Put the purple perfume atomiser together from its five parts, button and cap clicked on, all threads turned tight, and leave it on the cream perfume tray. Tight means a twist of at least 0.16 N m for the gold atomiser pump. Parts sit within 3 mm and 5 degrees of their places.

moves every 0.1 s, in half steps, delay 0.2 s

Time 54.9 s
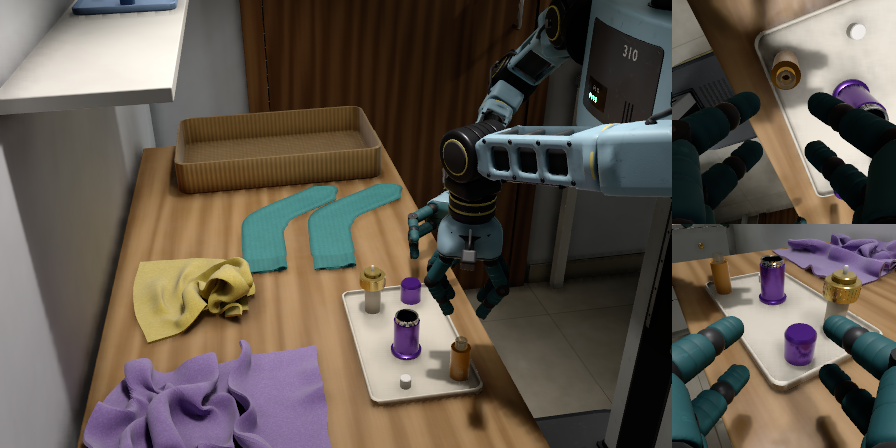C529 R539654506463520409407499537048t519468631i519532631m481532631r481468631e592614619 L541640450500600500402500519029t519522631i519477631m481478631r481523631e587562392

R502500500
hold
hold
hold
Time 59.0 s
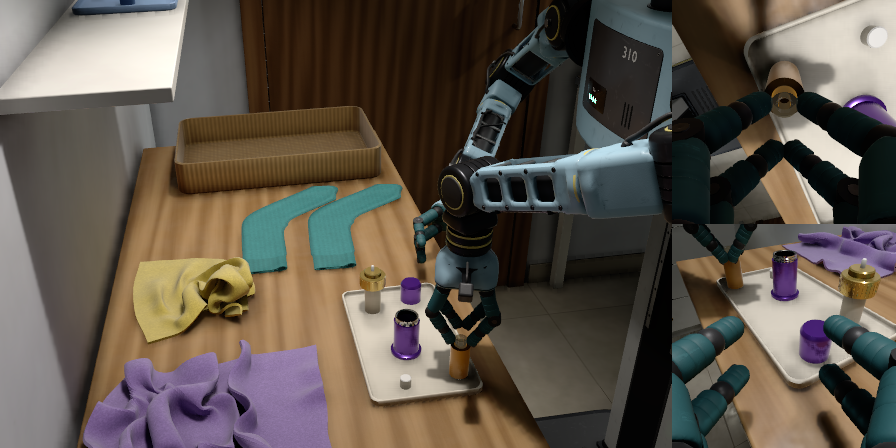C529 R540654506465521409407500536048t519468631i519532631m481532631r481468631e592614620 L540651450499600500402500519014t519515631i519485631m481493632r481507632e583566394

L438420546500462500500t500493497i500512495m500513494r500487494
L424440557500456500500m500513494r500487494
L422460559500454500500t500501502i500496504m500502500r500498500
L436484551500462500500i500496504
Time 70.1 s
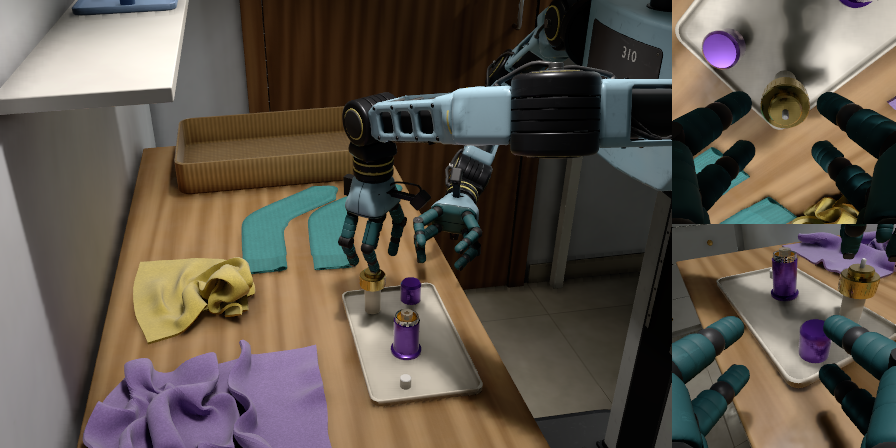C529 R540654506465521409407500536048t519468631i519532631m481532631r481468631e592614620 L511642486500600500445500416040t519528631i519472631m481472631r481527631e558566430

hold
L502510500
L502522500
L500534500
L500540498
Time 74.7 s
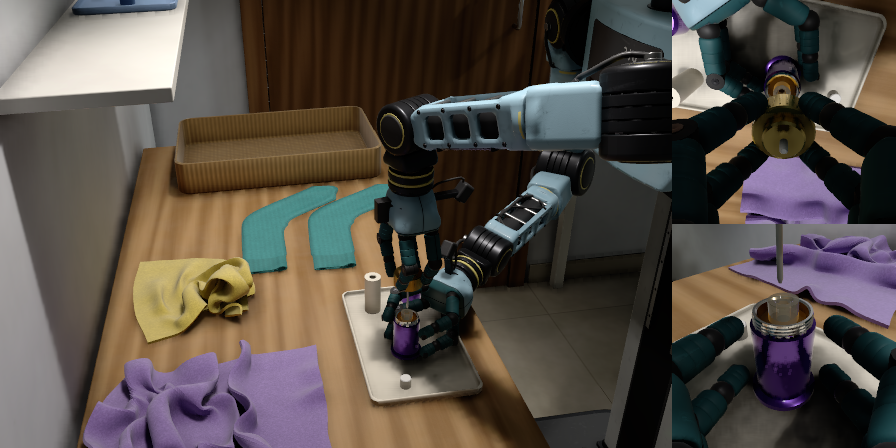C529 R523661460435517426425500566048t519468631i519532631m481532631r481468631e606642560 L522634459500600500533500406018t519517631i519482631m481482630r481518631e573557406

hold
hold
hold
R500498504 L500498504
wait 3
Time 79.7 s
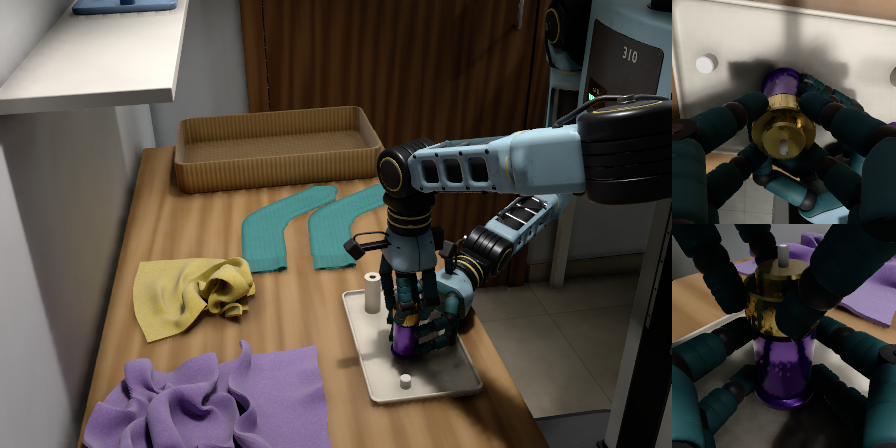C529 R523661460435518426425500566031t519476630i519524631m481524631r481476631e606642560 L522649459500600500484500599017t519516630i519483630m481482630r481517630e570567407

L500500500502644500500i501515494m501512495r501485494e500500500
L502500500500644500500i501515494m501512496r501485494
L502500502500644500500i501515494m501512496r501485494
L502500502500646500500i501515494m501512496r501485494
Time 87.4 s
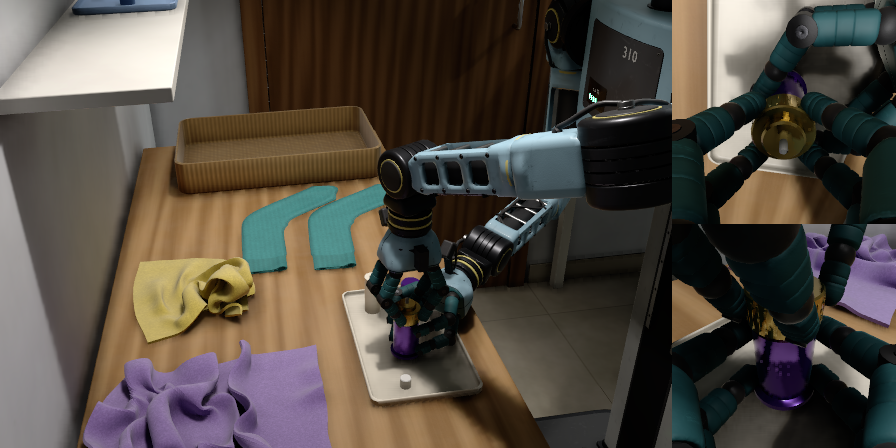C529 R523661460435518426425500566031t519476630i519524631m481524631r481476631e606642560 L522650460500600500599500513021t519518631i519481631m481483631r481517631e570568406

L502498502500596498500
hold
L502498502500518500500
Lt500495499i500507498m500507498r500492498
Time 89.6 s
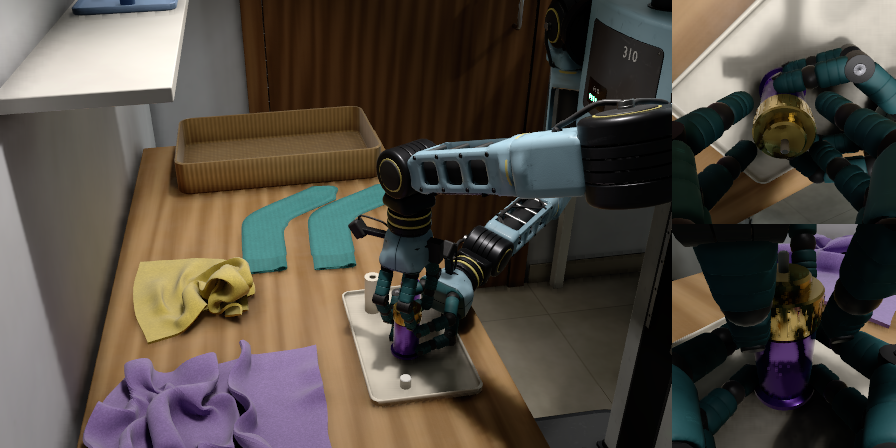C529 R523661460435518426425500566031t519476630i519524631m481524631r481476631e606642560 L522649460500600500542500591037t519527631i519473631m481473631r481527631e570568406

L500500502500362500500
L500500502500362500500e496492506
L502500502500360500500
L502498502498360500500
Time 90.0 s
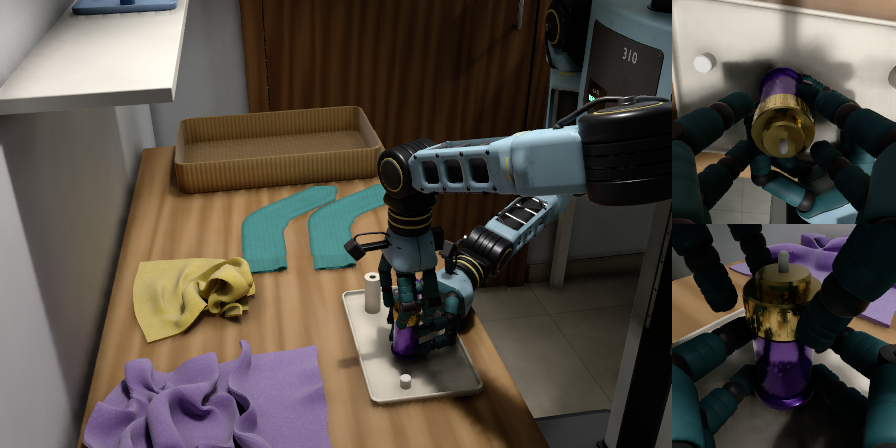C529 R523661460435518426425500566031t519476630i519524631m481524631r481476631e606642560 L522649460500600500454500589037t519527631i519473631m481473631r481527631e570567407

L502498502498360500500
L502498502500360500500
L502498502500360500500
L502498502500360500500
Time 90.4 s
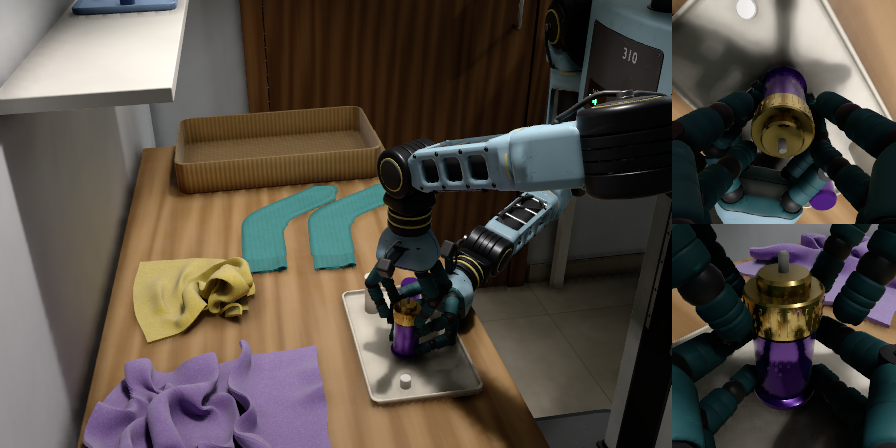C529 R523661460435518426425500566031t519476630i519524631m481524631r481476631e606642560 L522649460500600500408500538037t519527631i519473631m481473631r481527631e570566407

L502498502500360500500e496492506
L502500502500362500500
L502500502500386500500
L502500500500428500500
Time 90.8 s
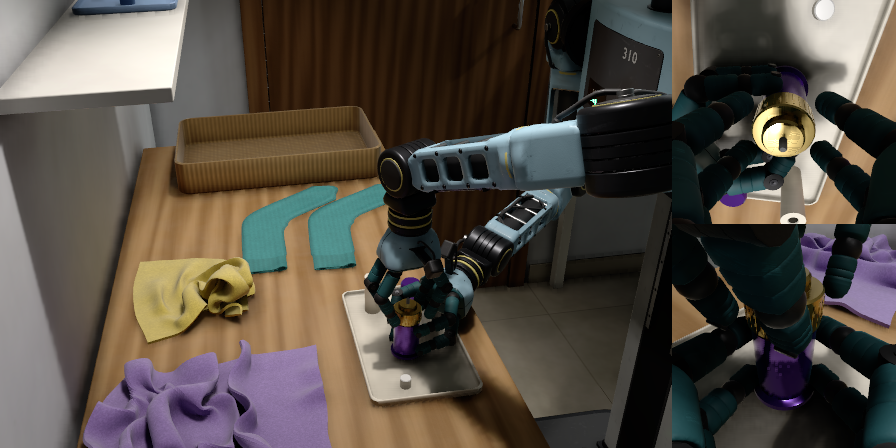C529 R523661460435518426425500566031t519476630i519524631m481524631r481476631e606642560 L522649460500600500413500451037t519527631i519473631m481473631r481527631e570565407

L500498500
hold
hold
hold
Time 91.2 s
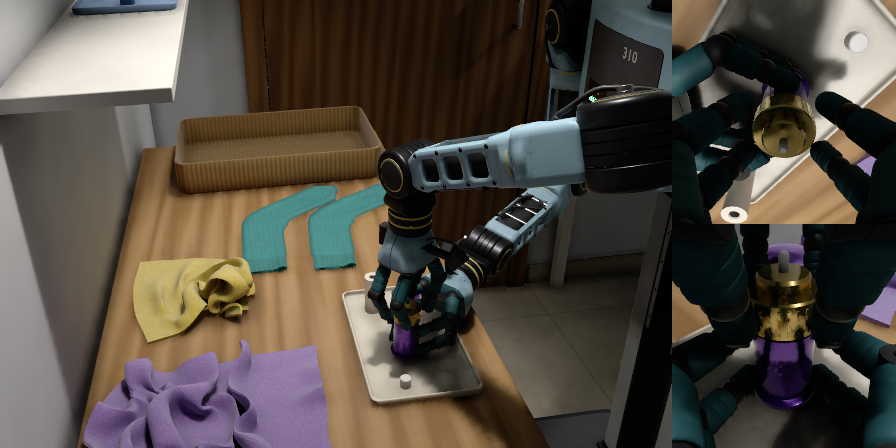C529 R523661460435518426425500566031t519476630i519524631m481524631r481476631e606642560 L522649460500600500433500426037t519527631i519473631m481473631r481527631e570564407

L502500502t500495500i500505500m500505500r500495500
L504502502
Lt500494500i500505500m500505500r500495500
Lt500494500i500505500m500505500r500495500
Lt500494500i500505500m500505500r500495500
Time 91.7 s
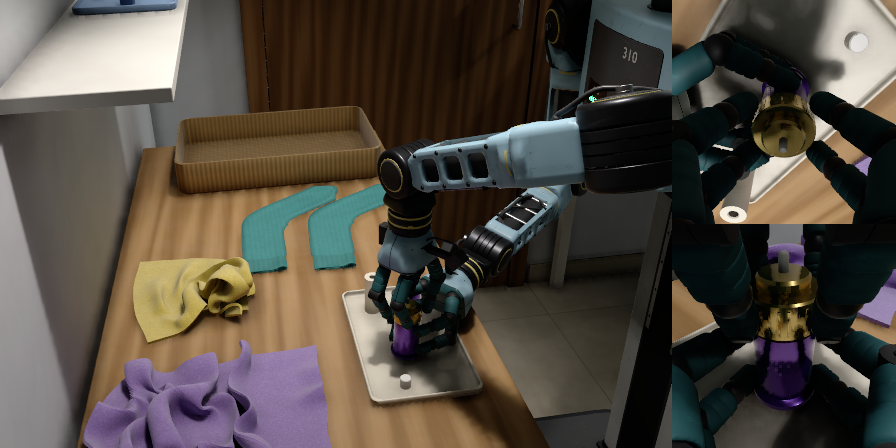C529 R523661460435518426425500566031t519476630i519524631m481524631r481476631e606642560 L522649460500600500433500426029t519523631i519477631m481477631r481523631e569564408

Lt500499500i500505500m500505500r500495500
L502498502500510500500t500497499i500503499m500502499r500498499
L502498502500526500500t500494498i500507498m500507498r500493498
L502500502500564500500t500492497i500509497m500509497r500491497
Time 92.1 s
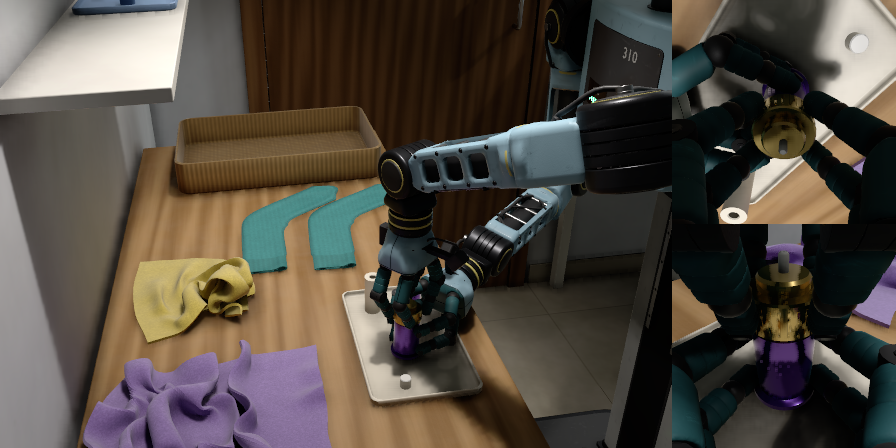C529 R523661460435518426425500566031t519476630i519524631m481524631r481476631e606642560 L522650460500600500432500426023t519520632i519480632m481480631r481520631e570565407

L502500502500602500500
L502498502500628500500i500509497e498502502
L502498502500638500500t499494498i500511496m500509497r500490497
L502498502500640500500t499493498i500512496m500511496r500489496
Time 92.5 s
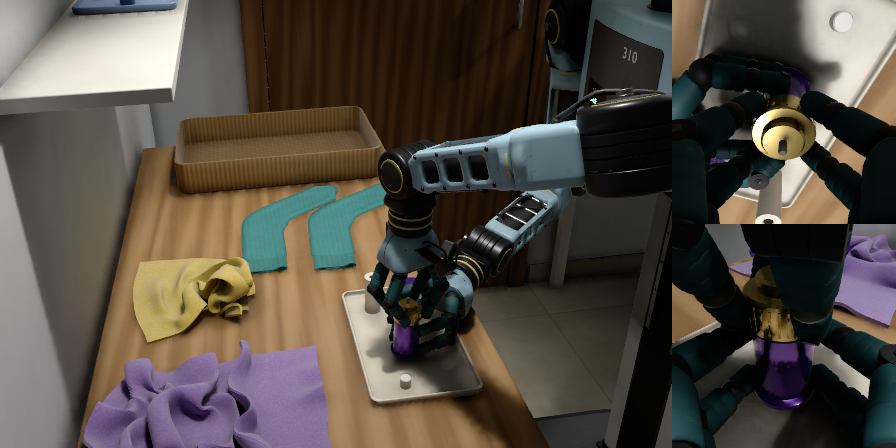C529 R523661460435518426425500566031t519476630i519523631m481524631r481476631e607642560 L522650460500600500410500457020t519517631i519481631m481482631r481519631e570565407

L502498502500642500500i500513496m500512496r500488496
L502498502500642500500
L502498500500642502500
L500498500500642502500i500512496e500500500
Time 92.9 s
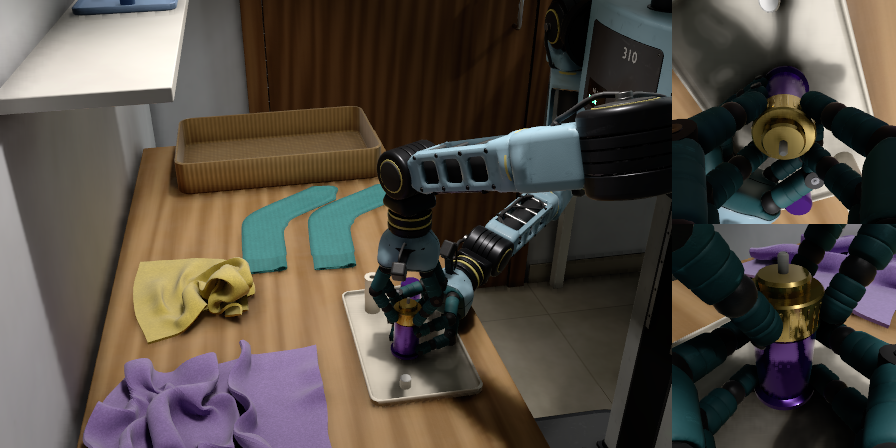C529 R523661460435518426425500566031t519476630i519523631m481524631r481476631e607642560 L522650460501600500411500545019t519518631i519482631m481482631r481518631e570566407

L500498502500642500500
L502498502500642500500
L502498502500642500500
L502498502502642500500
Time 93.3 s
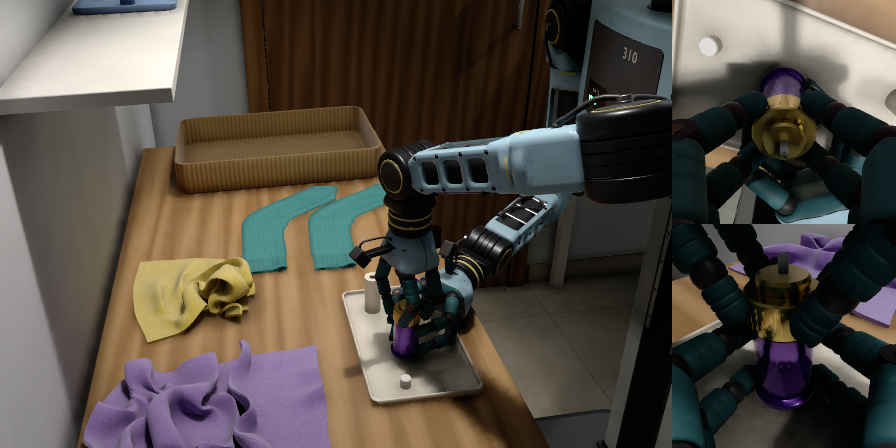C529 R523661460435518426425500566031t519476631i519523631m481524631r481476631e607642560 L522650460500600500472501596019t519518631i519482631m481482631r481518631e570567407

L502498502502642500500
L502498502502642500500e500500500
L502498502500642500500
L502498502500642500500
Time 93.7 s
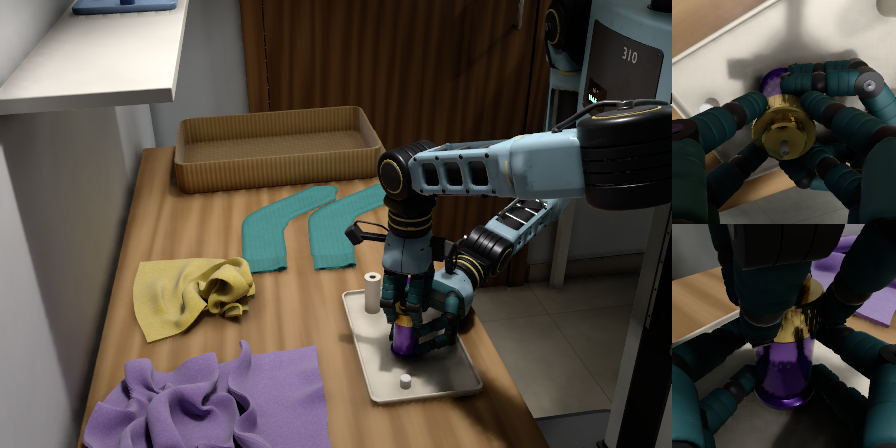C529 R523661460435518426425500566031t519476631i519523631m481524631r481476631e607642560 L522650460500600500542500591019t519518631i519482631m481482631r481518631e570568406

L502498502500640500500
L502498502502640500500
L502498502502642500500
L502498502500642498500e498500502
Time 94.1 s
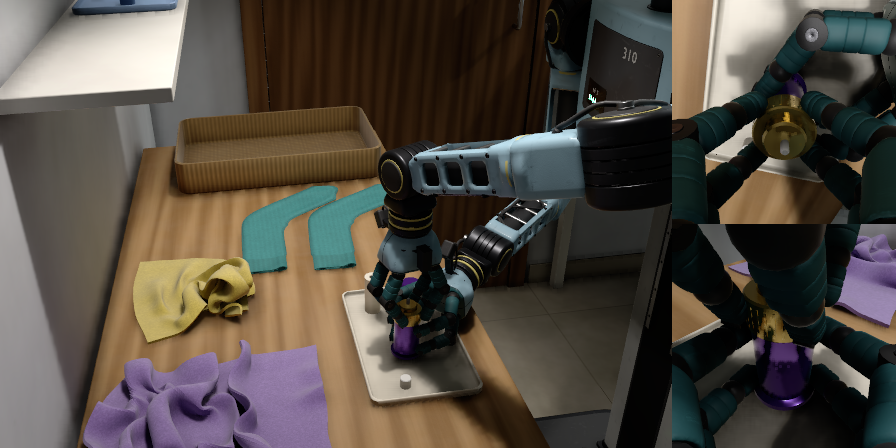C529 R523661460435518426425500566031t519476631i519523631m481524631r481476631e607642560 L522650460500600500597501523020t519518631i519482631m481482631r481518631e570568406

L502498502500634498500
L502498502500596498500
L502498502500554500500
Ri500484495r500517494
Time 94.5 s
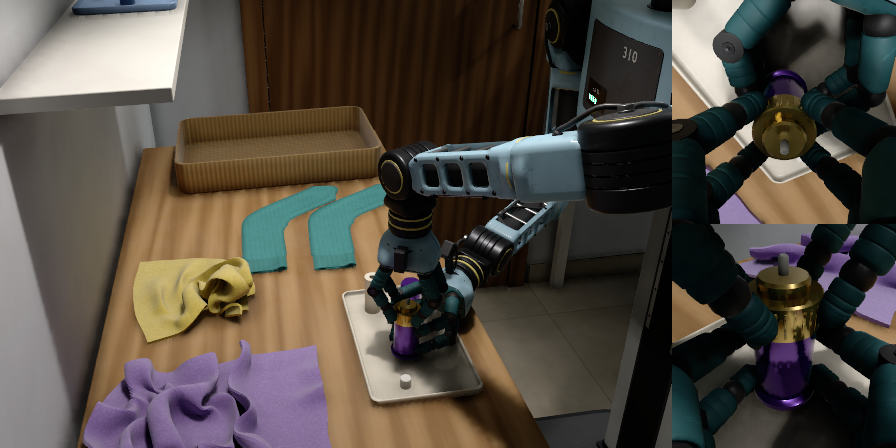C529 R523661460435518426425500566031t519476631i519523631m481524631r481476631e607642560 L522650460500600500589500455020t519518631i519482631m481482631r481518631e570569406

Lt499495498i500507497m500507497r500492497
hold
Lm500507498
Rt500515496i500476491m500475491r500525490 Lt500497499i500504499m500504499r500496499
Rt500519493i500470486m500469486r500531485 L502496502t501500500i500501500m500501500r500500501
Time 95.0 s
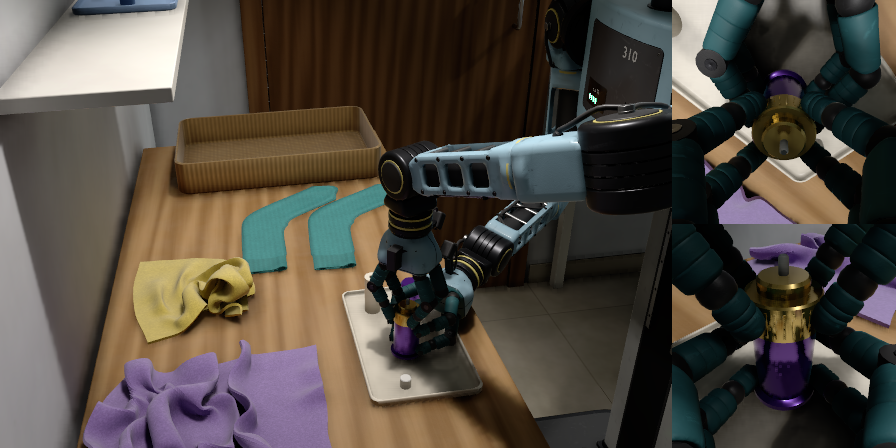C529 R523661460435518426425500566031t519476631i519523631m481524631r481476631e607642560 L522650460500600500582500442020t519518631i519481631m481482630r481518631e570569406

Rt500520493i500469486m500468486r500532485 L502496502500490500500t500502500i500498500m500498500r500502500
L502496502500474500500t500504500i500496500m500496500r500504500
L502496502500444500500t499508500i500493500m500492500r500507500
Rm500468485 L502498502500410500500t499507500i500493500m500493500r500508500
L502500502500382500500t499504500i500496500m500496500r500504500e498498502
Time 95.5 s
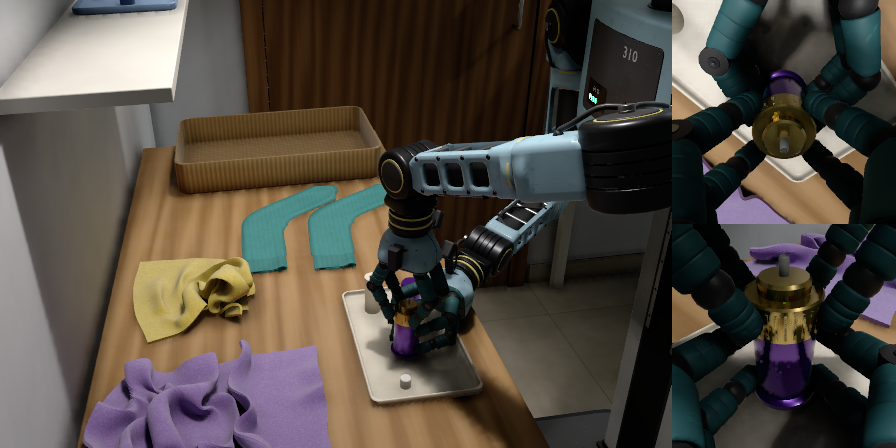C529 R523661460435518426425500566030t519477630i519523631m481524631r481477630e606642560 L522650460500600500586500449027t519521631i519478631m481479631r481521631e570569406

L500500500500366500500i500499500
L500498500500360500500
L502498500500358500500e498492504
L502498502500358500500
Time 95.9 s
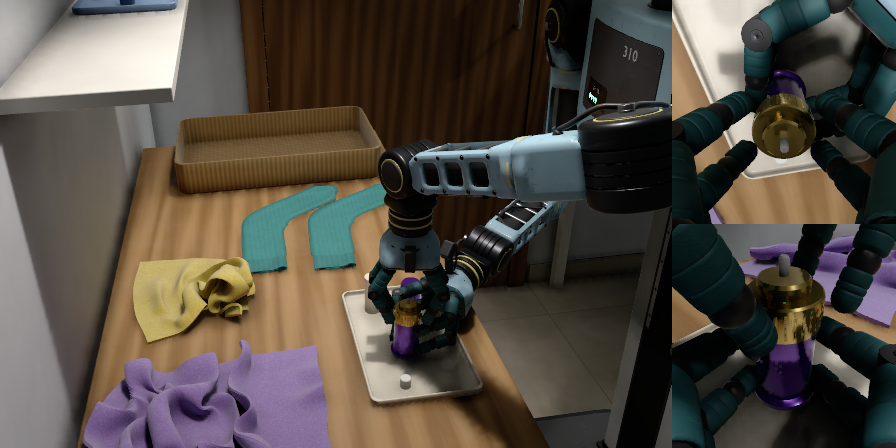C529 R523661460435518426425500566030t519477630i519523631m481523631r481477630e606642560 L522650460500600500600500503038t518527631i519473631m481474631r481527631e570568406

L502498502500358500500
L500498502500358500500
L502500502498358500500
L502500502498358500500
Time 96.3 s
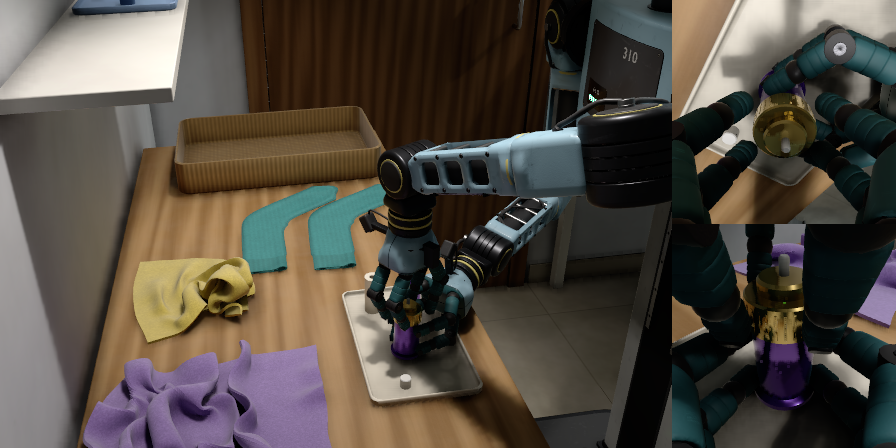C529 R523661460435518426425500566030t519477630i519523631m481523631r481477630e606642560 L522649460500600500558500581037t518527631i519473631m481474631r481527631e570567406

L502498502498360500500e498496502
L502498502500360502500
L502498502500360502500
L502500502500358500500e498492504
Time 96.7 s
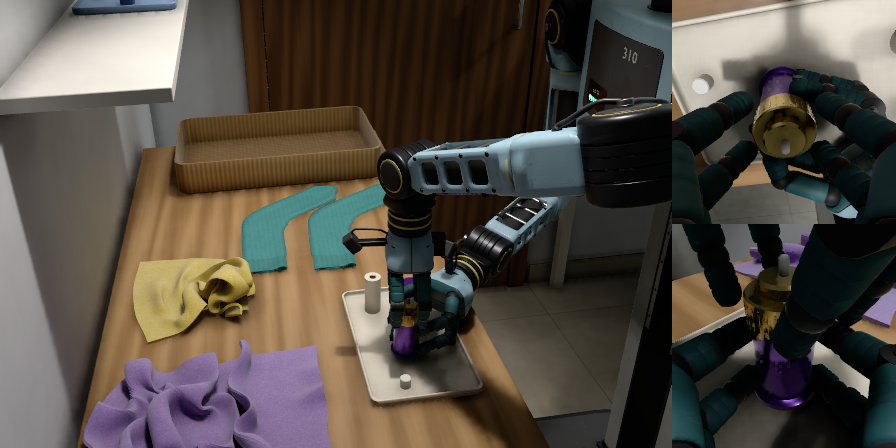C529 R523661460435518426425500566030t519477630i519523631m481523631r481477630e606642560 L522650460500600500491500600037t518527631i519473631m481474631r481527631e570567407

L502498500500358500500
L500498502498358500500
L500498502498358500500
L500500502498358500500
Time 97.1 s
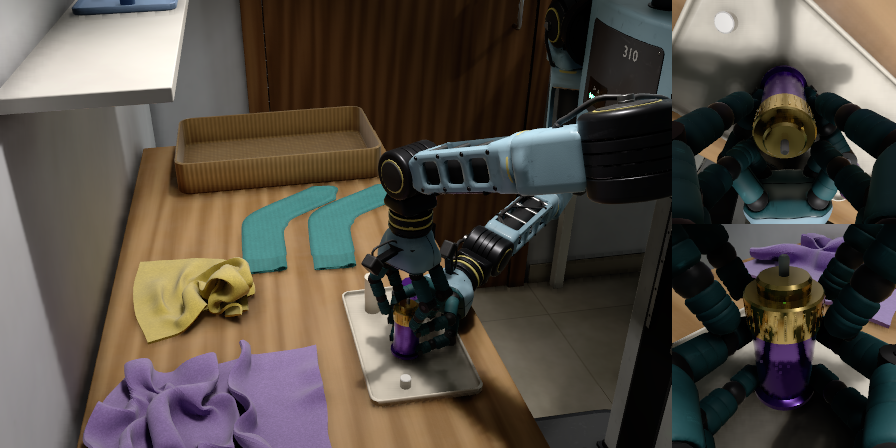C529 R523661460435518426425500566030t519477630i519523631m481523631r481477630e606642560 L522650460500600501421500562037t518527631i519473631m481474631r481527631e570566407

L502500502500360500500e498494504
L502500502500360500500
L502498502500360500500
L502498502500358500500
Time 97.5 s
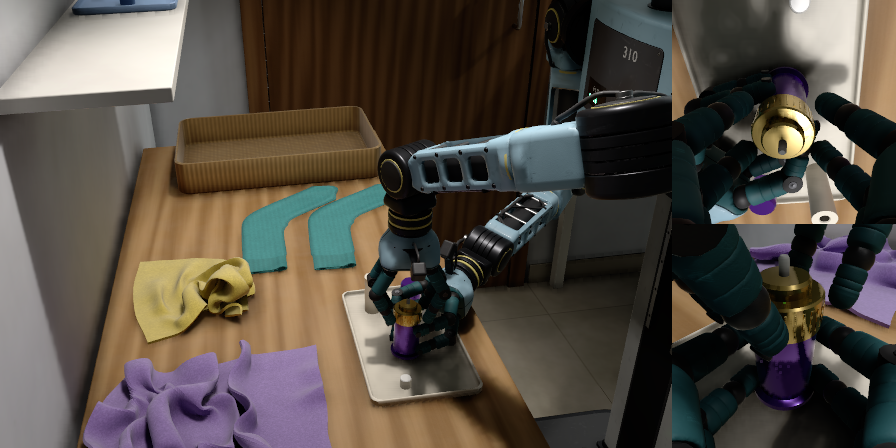C529 R523661460435518426425500566030t519477630i519523631m481523631r481477630e606642560 L522650460500600500403500475037t518527631i519473631m481474631r481527631e569565407

L502498500500358500500
L502498500500382500500e498492504
L502498500500426500500
hold
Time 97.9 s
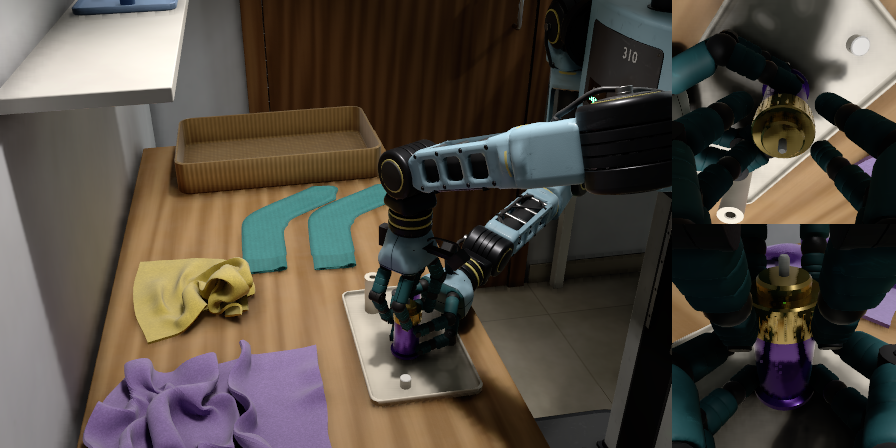C529 R523661460435518426425500566030t519477630i519523631m481523631r481477630e606642560 L522650460500600500451500413037t518527631i519473631m481474631r481527631e569564408

hold
hold
hold
L500500504t500495500i500505500m500504500r500495500
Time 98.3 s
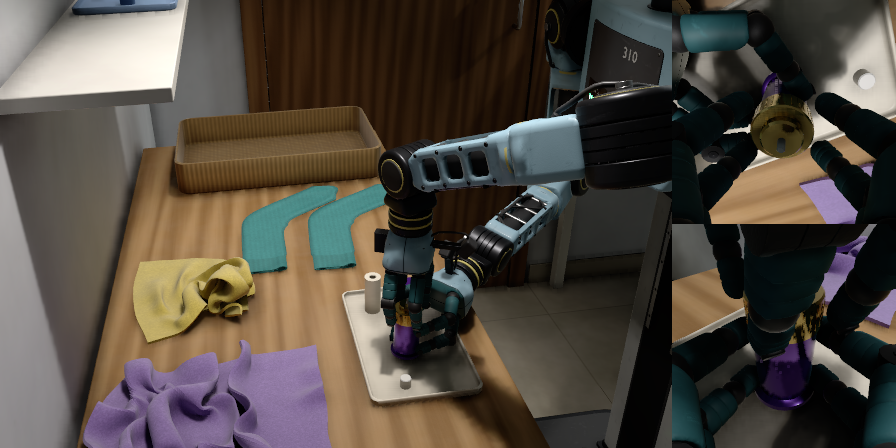C529 R523661460435518426425500566030t519477630i519523631m481523631r481477630e606642560 L522649460500600500472500404037t518527631i519473631m481474631r481527631e569564408

L500502504
Lt500495500i500505500m500504500r500495500
Lt500495500i500505500m500504500r500495500
L502500502t500495500i500505500m500504500r500495500
L502498502500502500500t501500500i500505500m500504500r500495500
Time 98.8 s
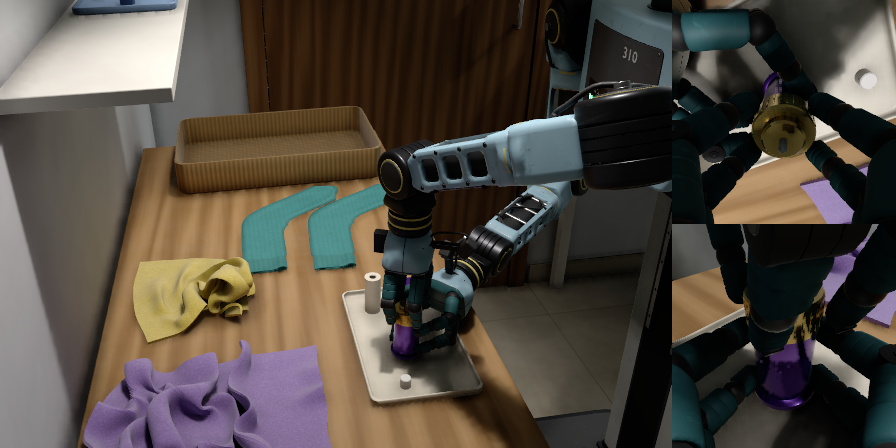C529 R523661460435518426425500566030t519477630i519523631m481523631r481477630e606642560 L522650460500600500472500404027t518522631i519478631m481477631r481522631e569564408

L502498502500510500500t500501500i500499500m500504501r500498500
L502498502500528500500t500498499i500502499m500500501
L502500502500566500500t500494499i500507498m500504499r500493498
L502500502500606500500t500492498i500512497m500508497r500489497
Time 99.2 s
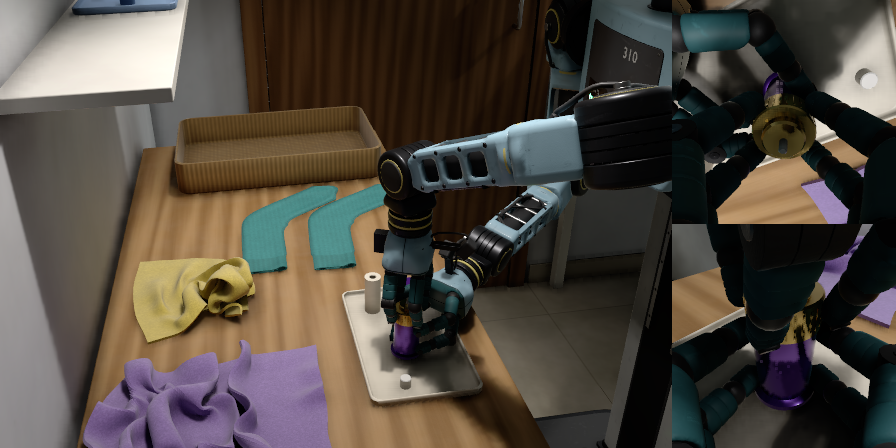C529 R523661460435518426425500566030t519477630i519523631m481523631r481477630e606642560 L522650460500600500470500404025t519521631i519480632m481481631r481519632e569564408

L502500502500634500500i500511496m500509496r500488496
L500500502500646500500t500493498i500512496m500510496r500488496e498502502
L502500502500650500500i500513496m500511496r500487495
L502498502500650500500t499492498i500513496
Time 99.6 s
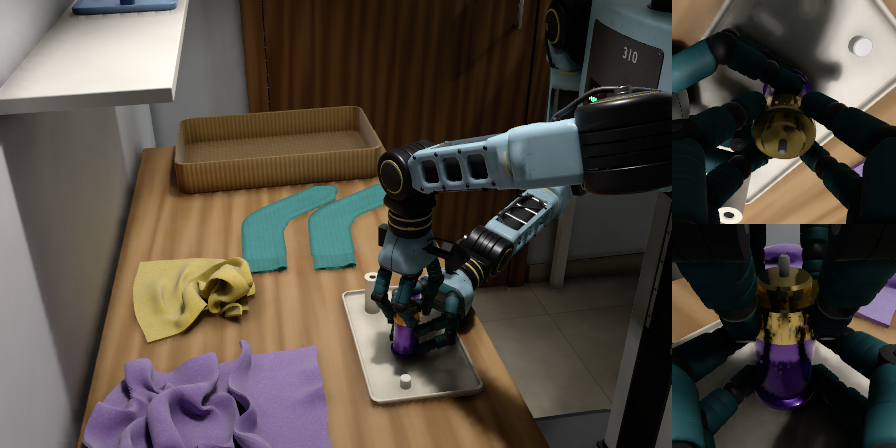C529 R523661460435518426425500566030t519477630i519523631m481523631r481477630e607642560 L522650460500600500422500438020t519518631i519482631m481482631r481518631e569565408

L502498502500650500500
L502498502500650500500t499492497m500511496r500487495
L500498502502650500500
L502498502502650500500e500502500
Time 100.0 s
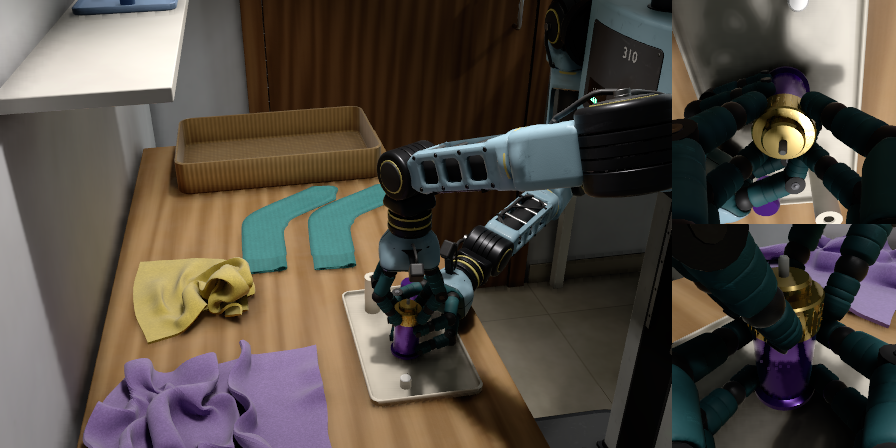C529 R523661460435518426425500566030t519477630i519523631m481523631r481477630e607642560 L522650460500600500402501519020t519518631i519482631m481482630r481517631e569566407

L502498502502650500500
L502498502502650502500
L502498502502650502500
L500498502500650500500
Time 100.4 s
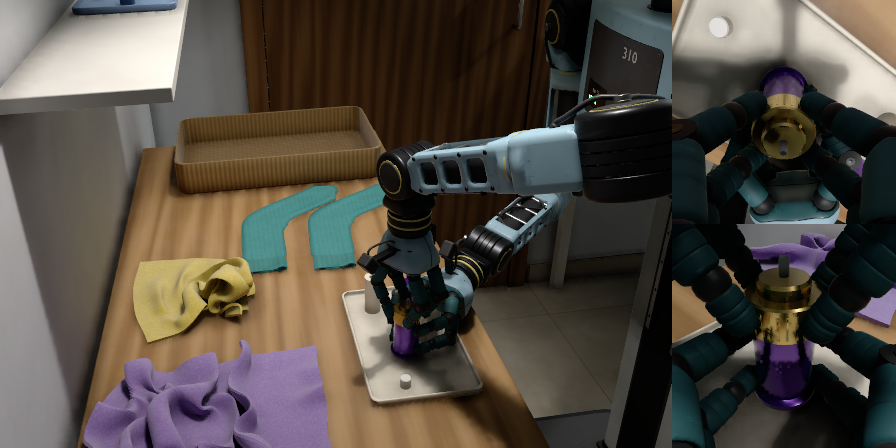C529 R523661460435518426425500566030t519477630i519523631m481523631r481477630e607642560 L522650460501600500451500587019t519517631i519482631m481482630r481517631e569567407

L500498502500650500500e498502502
L500498502500650500500
L502498502502650500500
L502498502502650500500
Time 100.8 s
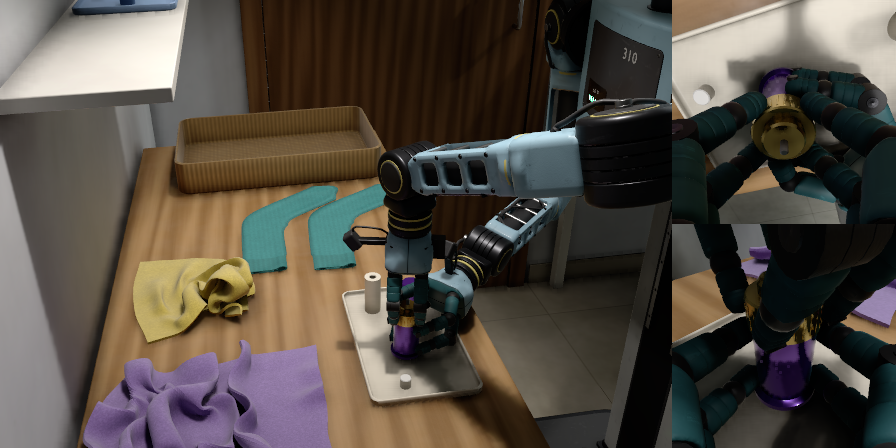C529 R523661460435518426425500566030t519477630i519523631m481523631r481477630e606642560 L522650460500600499534501594019t519517631i519482631m481482630r481517631e569567407

L502498502502642498500
L502498502500632500500e498500502
L502498502500616500500
L502498502500598500500
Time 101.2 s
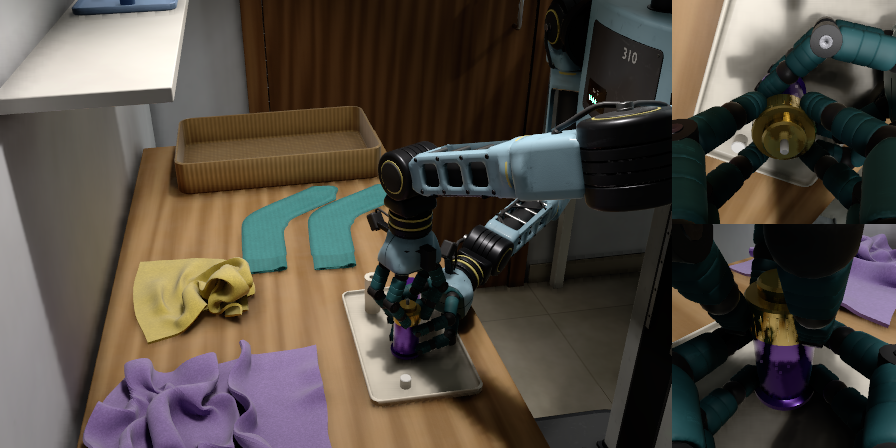C529 R523661460435518426425500566030t519477630i519523631m481523631r481477631e607642560 L522650460500600500589500546020t519517631i519482631m481483630r481518631e570568406

L502498502500564498500
Ri501470487m501470487r501532485 L502498502500534498500t498493498i500514495m500506498r500486495
hold
L500498502500506500500i500513495m500507497r500487495
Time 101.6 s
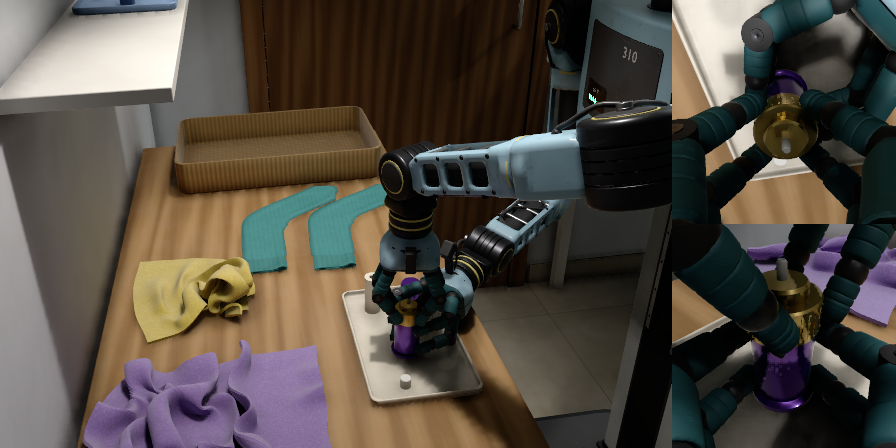C529 R523661460434518427426500567030t519476631i519522630m481522630r481476631e608642559 L522650460500600500599500488019t521517630i519482631m481486629r481518631e570568407

hold
hold
Rt500510497i500485495m500485495r500518494 Lt499496499i500506498m500503499r500493498
Rt500499500i500501500m500499500r500499500 L500492500t500499500i500499500m500499500r500499500
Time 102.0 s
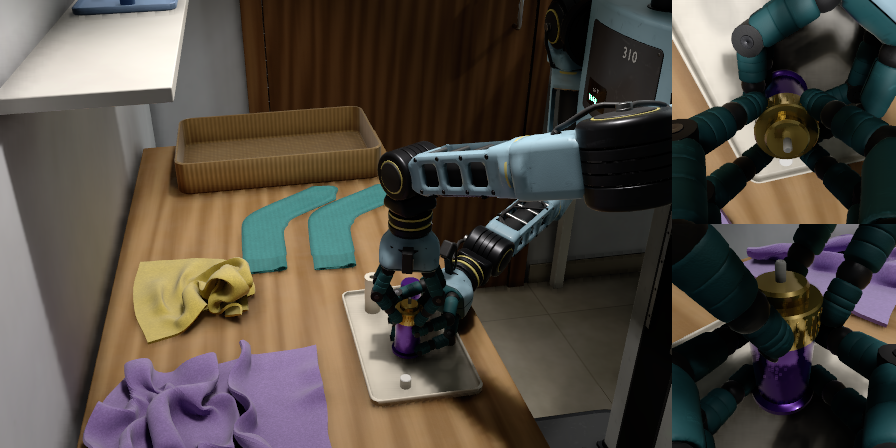C529 R523661460434518427425500567028t519477631i519521630m481522630r481476631e607642559 L522650460500600500599500485019t521517631i519482631m481486629r481518631e570568407

Rt500498500i500502500m500502500r500498500 L500478502t500502500i500498500m500497500r500502500
R504498502t500496500i500504500m500504500r500496500 L500458500500498500500t499504500i500496500m500496500r500504500
R508486508t500492500i500508500m500508500r500493500 L502434498500474500500t499508500i500492500m500492501r500508500
R515472515i500509501m500509501r500493500 L502422492500444500500t498508499m500491501r500508499
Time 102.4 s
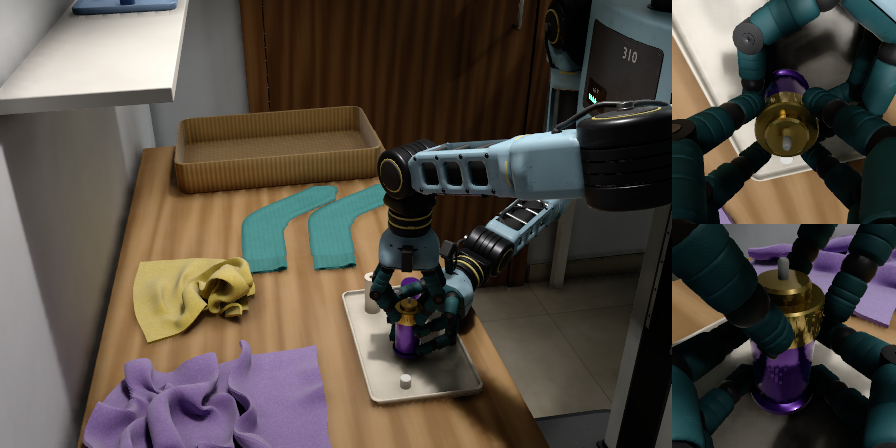C529 R523661460435518426425500566034t519474631i519525630m481525630r481473631e607642560 L522648460500600500599500485025t521520631i519480631m481483630r481521632e570567406

R523460525i500506501m500506501r500496500 L501430486500410500500t498505500i500496500m500493501r500505500
R531458535t500499500 L501446482500384500500t499501500r500501500e516470489
R542462550 L501466478500368500500t499499500
R555470564500500500500 L501480478500360500500
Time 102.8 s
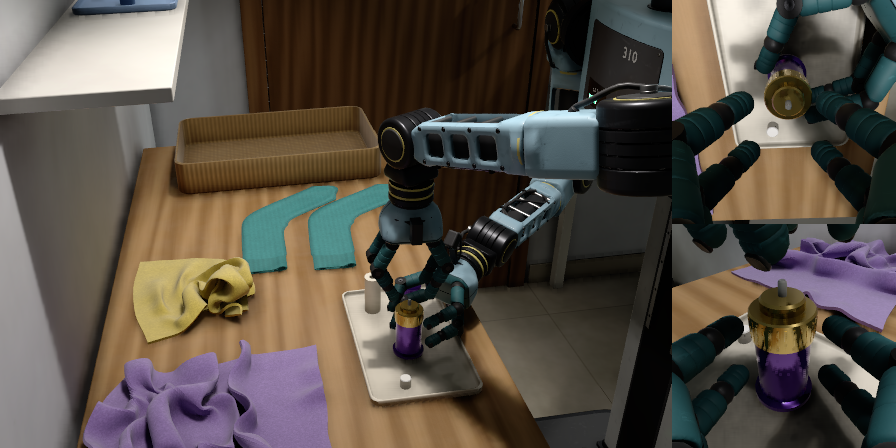C529 R525657463435518426425500566048t519467631i519532631m481532631r481467631e608642563 L522637458500600500598500519038t519527631i519473631m481475630r481527631e572564404

R567476579 L501490478498358500500
R575480587500500500500 L501496478498358500500m500499501
R582482593500500500500 L501504478500360500500e508494494
R582482595502500498500 L503510476500360500500e508494494
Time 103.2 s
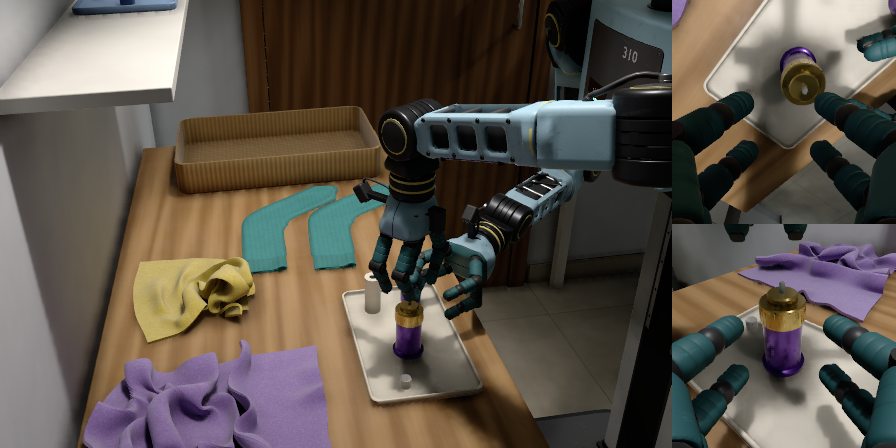C529 R536651475436519426424500566048t519467631i519532631m481533631r481467631e619640577 L522634454500600500547500588037t518526631i519473631m481474631r481526631e575560402

R584482595 L503518476500360500500e508496494
R582482595 L501526476500360500500e504502496
R580484591 L501538476498358500500e502508496
R573484583500502500500 L501550476498360500500e498514498
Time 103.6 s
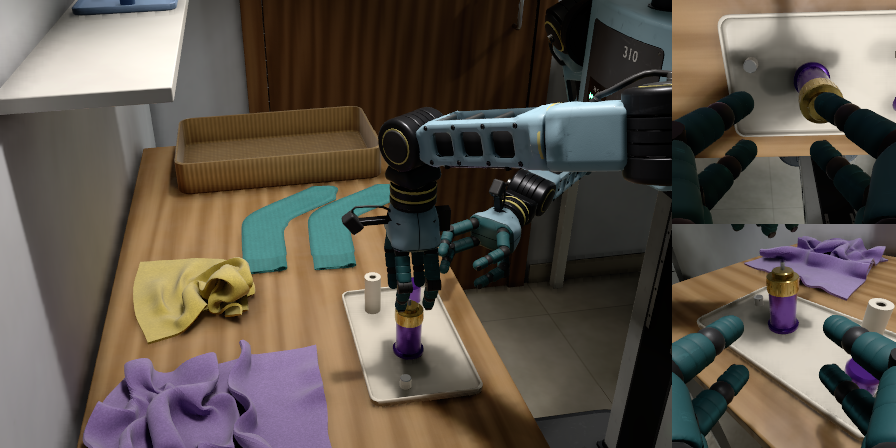C529 R548649489436520426424500565048t519467631i519532631m481533631r481467631e629634588 L522636450500600500478500598037t518526631i519473631m481473631r481526631e576560401

R561486570 L501570478498370500500e494522500
R548490554 L501584482500388500500e488532504
R529494533 L502584488500422502500e488528506
R515498517 L502568494500456502500e488528506
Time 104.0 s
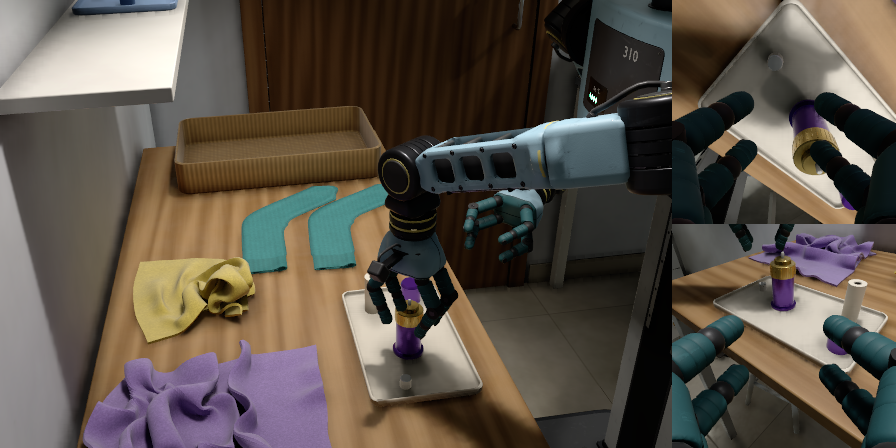C529 R560646504436521426424500566048t519467631i519532631m481533631r481467631e643618602 L522647446501600500412500547037t518526631i519473631m481473631r481526631e576563401

R504500506500500500500 L502542498e492520504
R502500502 L502520500500494500500e496510502
hold
hold
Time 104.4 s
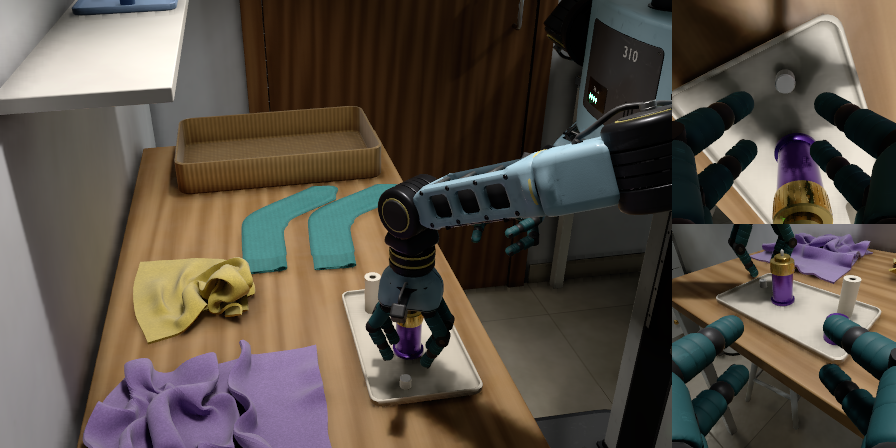C529 R562646506436521426425500566048t519467631i519532631m481533631r481467631e645615603 L522656445500600500404500529037t518526631i519473631m481473631r481526631e574567402

hold
L500516502t500499500i500501500m500501500r500499500
L500532502t500497500i500506499m500507499r500494499
L500546502i500503500m500503500r500497500
L500546502t500497500i500505499m500506499r500494499
